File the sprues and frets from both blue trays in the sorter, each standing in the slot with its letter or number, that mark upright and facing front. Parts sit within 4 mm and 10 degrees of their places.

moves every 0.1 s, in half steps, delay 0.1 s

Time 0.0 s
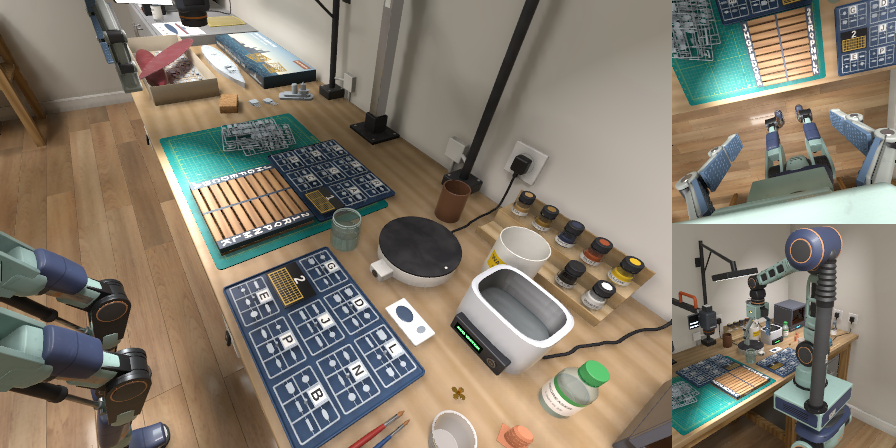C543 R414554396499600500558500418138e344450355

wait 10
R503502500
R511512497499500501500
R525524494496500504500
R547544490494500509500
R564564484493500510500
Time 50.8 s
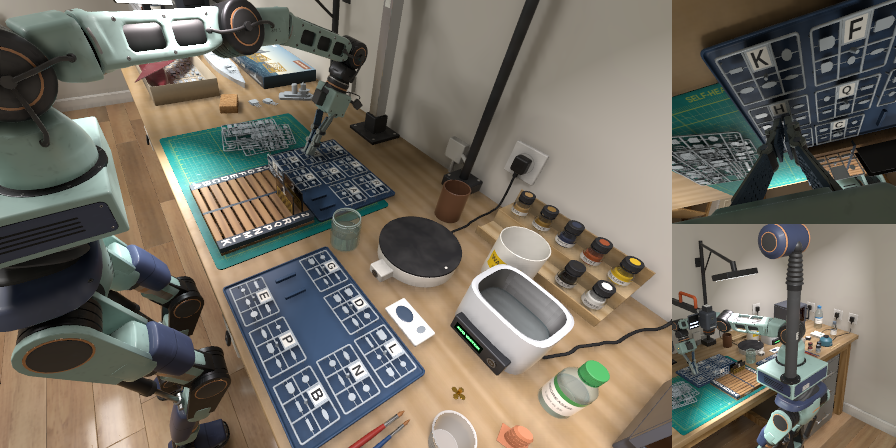C543 R488629473463590478551500414003e454542428

hold
hold
hold
hold
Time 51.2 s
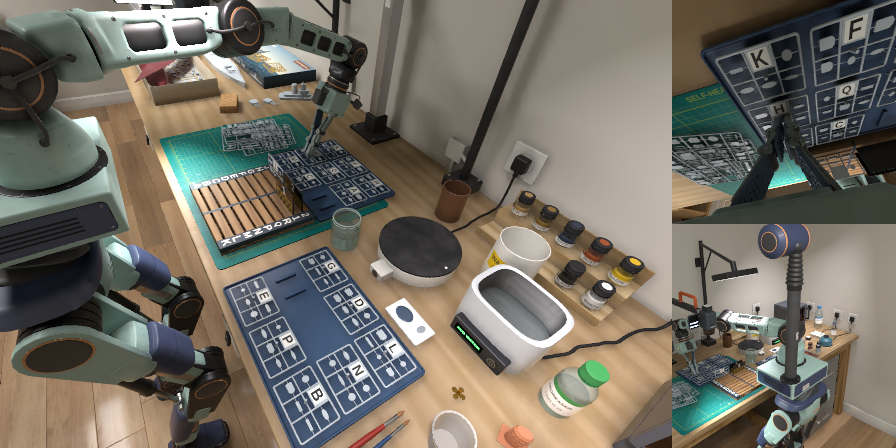C543 R488629473463590478552500414003e454542428

R498500499
hold
hold
hold
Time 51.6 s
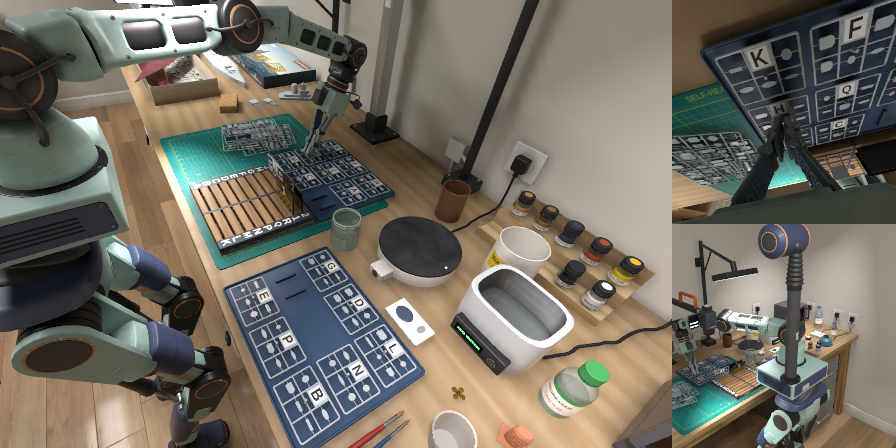C543 R488629473463590478552500414003e454541429

hold
hold
hold
hold
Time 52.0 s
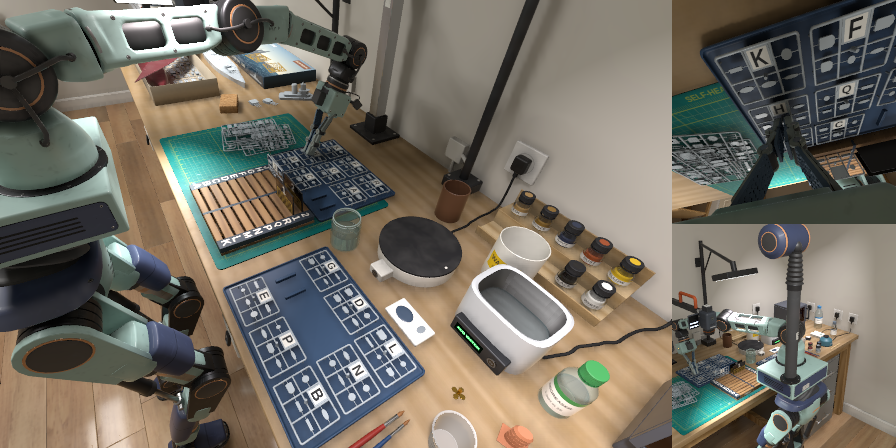C543 R488629473463590478552500414003e454541429

hold
hold
hold
hold
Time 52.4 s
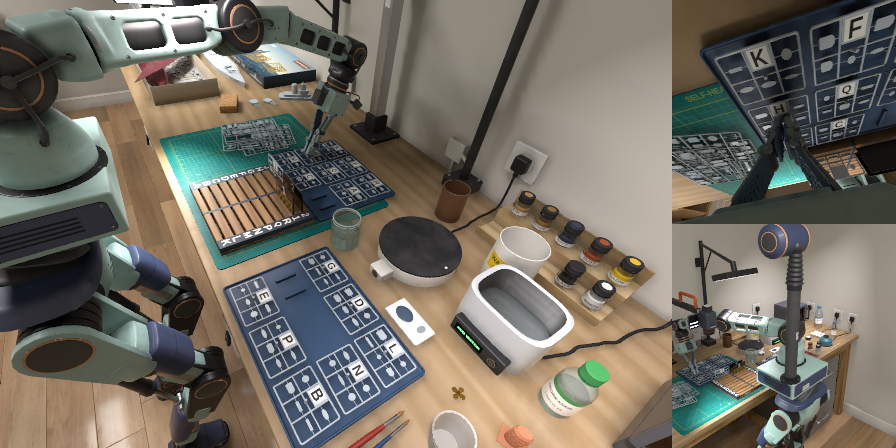C543 R488629473463590478552500414003e454541429

R500488500
R501474498
R505456491
R511444478
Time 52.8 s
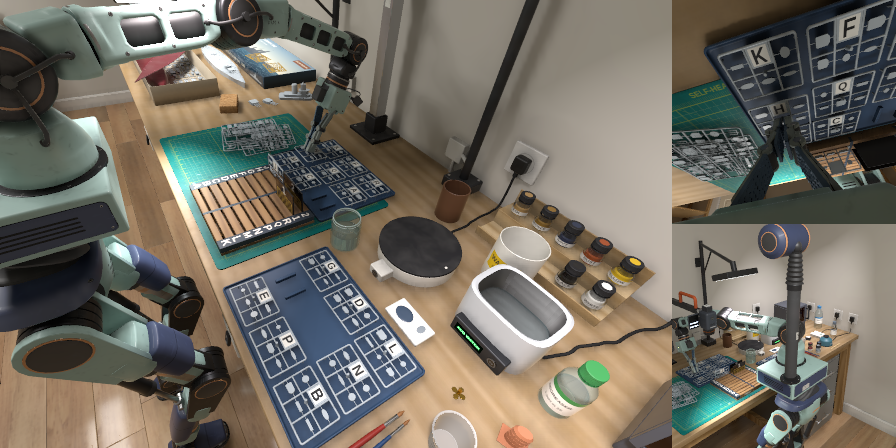C543 R488624472463590478552500414003e453535429

R524438460
R535440445
R534446442
R533450447
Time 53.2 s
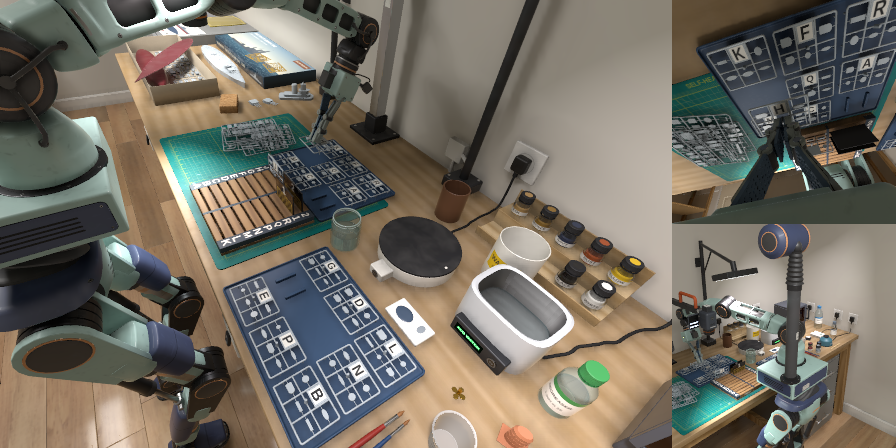C543 R495611462463591479551501414003e454520425

R524462460
R514478475
R506490490
hold
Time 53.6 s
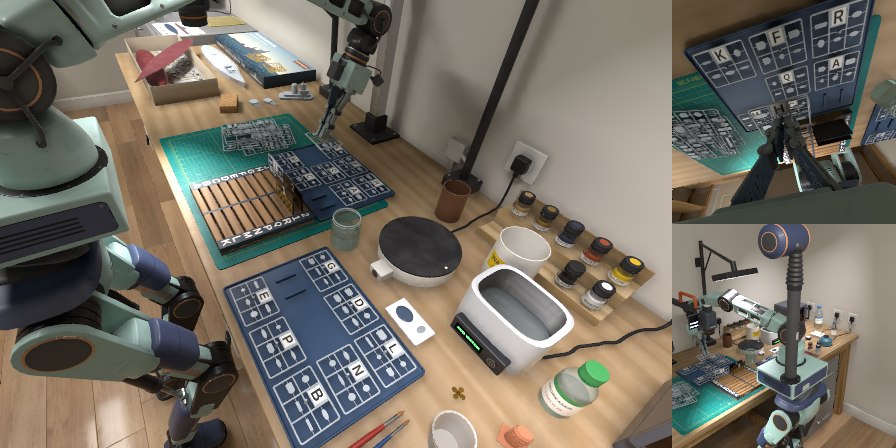C543 R498605456463590478552500414003e455515422

hold
hold
B496498500
B488493500
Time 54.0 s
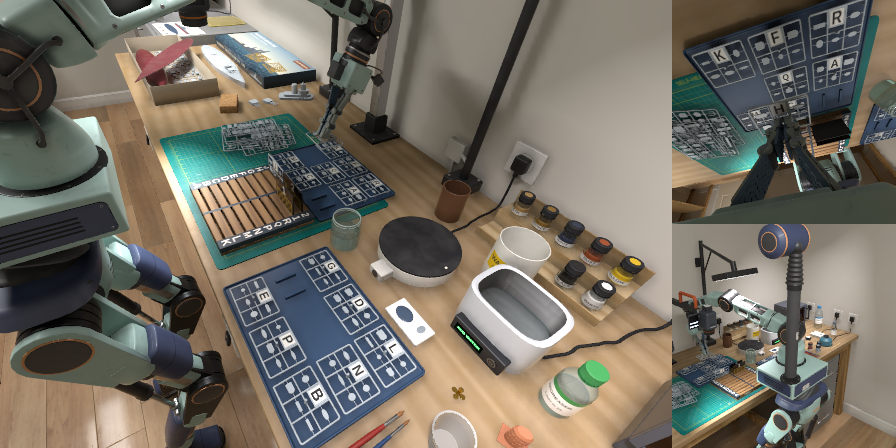C543 R498605456463590478552500414003e455515422

B476486500
B464480500
B455475500
R498498499501500498500 B451472500
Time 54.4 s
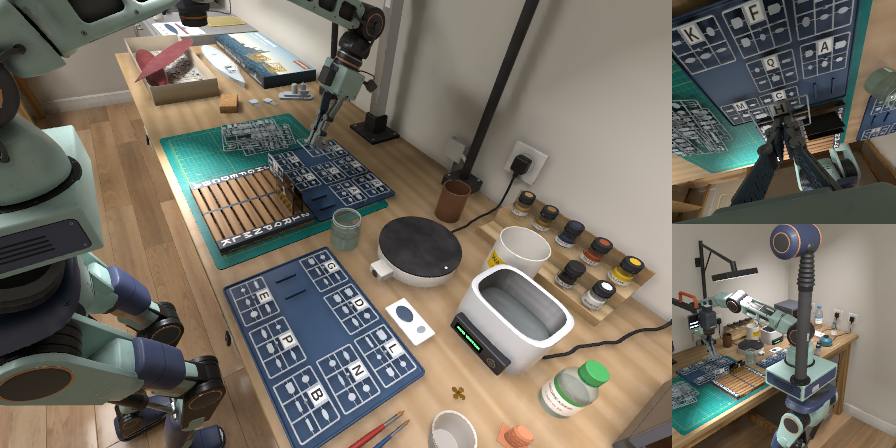C543 R492605444463590478552500414003e450516413

B448470500
B450472500
B455474500
B463479500
